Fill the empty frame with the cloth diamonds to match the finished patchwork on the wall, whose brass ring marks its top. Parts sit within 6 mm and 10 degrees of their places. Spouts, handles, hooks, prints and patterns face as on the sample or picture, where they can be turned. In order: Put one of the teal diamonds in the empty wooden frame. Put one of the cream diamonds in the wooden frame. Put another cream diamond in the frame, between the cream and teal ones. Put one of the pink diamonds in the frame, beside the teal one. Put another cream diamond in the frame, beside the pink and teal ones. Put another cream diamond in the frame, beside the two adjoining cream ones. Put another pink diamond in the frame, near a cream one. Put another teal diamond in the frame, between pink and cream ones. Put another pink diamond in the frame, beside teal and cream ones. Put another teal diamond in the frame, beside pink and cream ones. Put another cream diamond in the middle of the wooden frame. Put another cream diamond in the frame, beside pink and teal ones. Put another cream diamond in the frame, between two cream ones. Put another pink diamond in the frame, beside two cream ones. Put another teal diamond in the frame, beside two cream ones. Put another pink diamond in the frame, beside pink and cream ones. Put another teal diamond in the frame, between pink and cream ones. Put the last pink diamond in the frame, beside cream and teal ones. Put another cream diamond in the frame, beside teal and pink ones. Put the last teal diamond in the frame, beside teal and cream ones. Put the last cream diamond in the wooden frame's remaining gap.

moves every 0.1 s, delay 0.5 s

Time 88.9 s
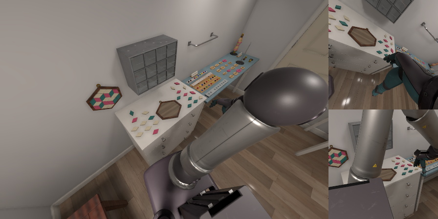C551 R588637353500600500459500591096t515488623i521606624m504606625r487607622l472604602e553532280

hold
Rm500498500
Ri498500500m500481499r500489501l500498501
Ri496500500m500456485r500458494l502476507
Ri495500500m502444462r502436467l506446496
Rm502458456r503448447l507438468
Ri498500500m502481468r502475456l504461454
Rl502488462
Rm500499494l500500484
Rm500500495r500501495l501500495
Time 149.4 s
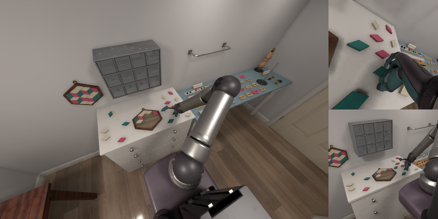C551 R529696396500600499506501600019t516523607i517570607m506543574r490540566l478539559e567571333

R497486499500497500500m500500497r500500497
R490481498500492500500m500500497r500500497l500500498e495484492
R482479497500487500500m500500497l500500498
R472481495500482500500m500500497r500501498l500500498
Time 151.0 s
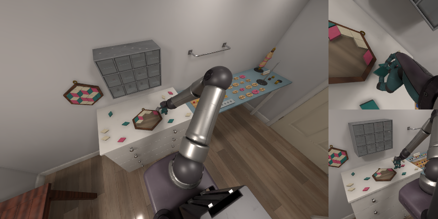C551 R498685392500600500450501586017t517524607i517568608m507544567r490541559l478541554e551562334

R482508497500488501500
R490504498501493501500
hold
hold
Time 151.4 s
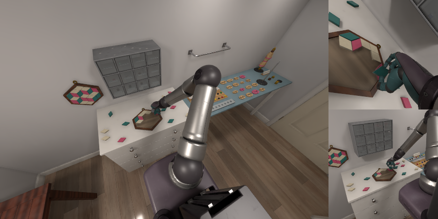C551 R482686390501600499428501570017t517524607i517568608m507544567r490541559l478541554e543564339

R501500499500500500500
hold
hold
R501503499
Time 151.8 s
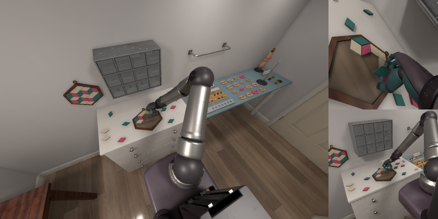C551 R475688389500600500419500559017t517524607i517568608m507544567r490541559l479541554e542567341

R501506499
R502508502
R501508504
R501506504
R500504502t500502499i500497499
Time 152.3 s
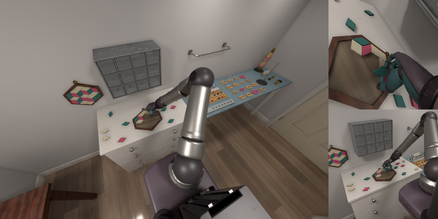C551 R475689389500600500419500559017t517524607i517568608m507544567r490541559l478541554e542567342

R501502500t500501500i500499500
R501502499t500499500i500501500
Rt500496500i500503500
Rt499494500i499506500
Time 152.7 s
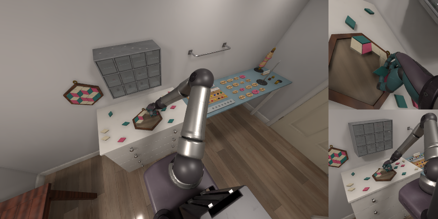C551 R476692390500600500419500559017t517524607i517568608m507544567r490541559l479541554e542570343

Rt499496500i499507500m500500503r500500502l500500502
Ri499507500m500500505r500500503
Rt500500499i499505499m500500506r500500504
R500499499t500498499i499505499l500500502
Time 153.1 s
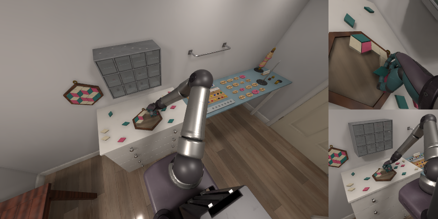C551 R476693391500600500419500559017t517524607i517568608m507544567r490541559l478541554e543571344

R500493500m500500503
R502486502i500500501r500500502l500500502
R509481509i500498501
R517480517
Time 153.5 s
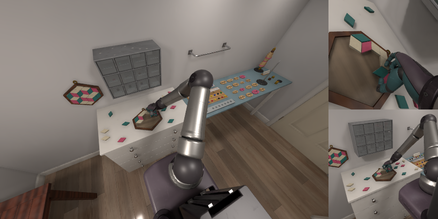C551 R476693391500600500419500559026t516519607i516575608m507543570r490541561l478540556e543571344

R528484528r500499501l501499502e498490494
R536489536e501497498
R541494543l500499501e504505503
R544498545
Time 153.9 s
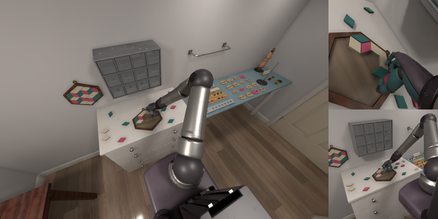C551 R476690391500600500419500559029t516517606i516578607m507543574r490541564l478540558e542568342

R545505547
R545512546
R541515542l501500500
R536514536
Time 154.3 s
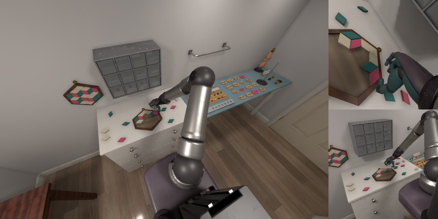C551 R486685401500600500419500559028t516517606i516577608m507543574r491540566l479539560e542566341

R526511526
R518508517
R509504509
hold
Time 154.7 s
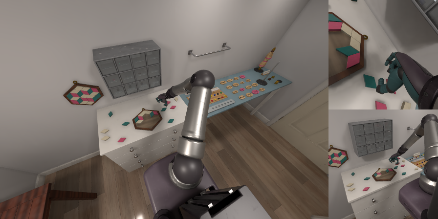C551 R501688418500600500419500559028t516517606i516577608m507543574r490540566l478539560e546576345

hold
R499499499500501500500
hold
hold
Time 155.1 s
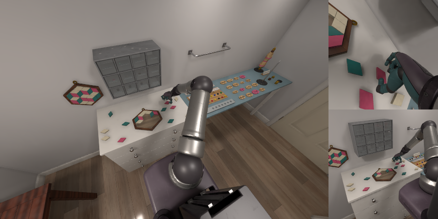C551 R510692427500600499419500559028t516517606i516577608m507543574r490540566l479539560e547583348

R501504498501502500500
R502509497501504499500t500502500i500497500
R502511497500504500500i500497499
R501510498t501503500i501495500
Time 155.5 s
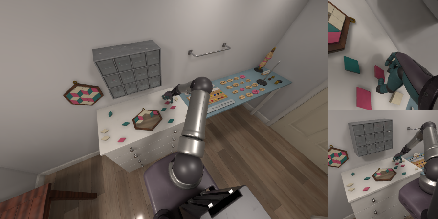C551 R511692428500600500420500559028t516517606i516577608m507543574r490540566l479539560e547583348

R501506499500501500500t501507500
R500503499t500502499i500497499m500500499r500500499l500500499
Rt500502500i500496500m499500500r500500501l500499500
R500500499t501506500i501495500l500500501
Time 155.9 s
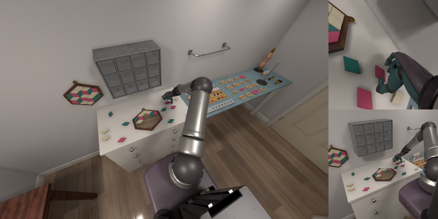C551 R511694427500600500421500562027t516518606i516575608m507543574r490540566l479539560e547584348

Rt501504501m500500501l500500501
Rt500501500i500498500
Ri500497499m500500499r500500499l500500499
R500499499m500500497r500500497l500500497
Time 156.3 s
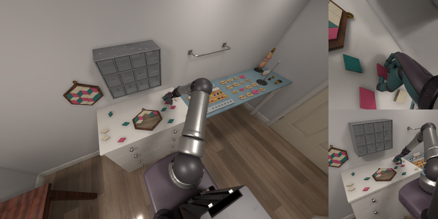C551 R511696427500600500422500563020t517523606i517571607m507543574r491540565l479539559e548585349

R499493498500501500500t500503499i501496499
R498486497500503500500m500500497r500500497l501500497
R492480492500508500500m500500497r500500497l501501497
R485479485500513500500m500500497
R476481476500518500500m500500497r499501498
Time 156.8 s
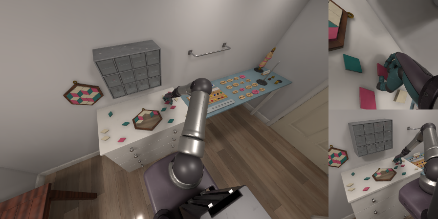C551 R511696427500600500422500563017t517524607i517568608m506543574r491540566l479539560e548585349

R470484470500521500500m500500497r499501498l500501498
R466487465500522500500
R463489463500523500500
R462492461500523499500
